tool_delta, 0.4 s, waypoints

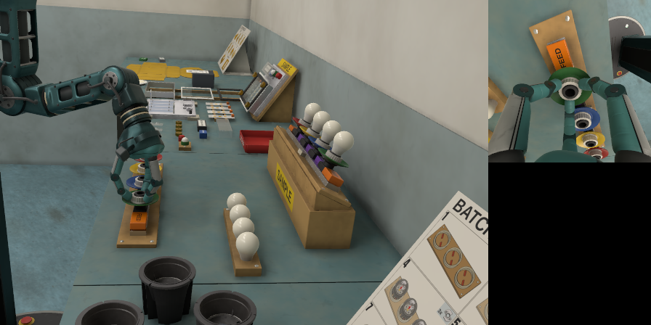R -196 445 979, 0 100 0, -75 0 66, 33, tips 0 -23 152, 22 12 152, -22 13 152. Base. Camera 1318, 2 34 94, 100 -7 0

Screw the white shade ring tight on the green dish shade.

R500500500500500521485t500517493i480489490m521487489 B500500500
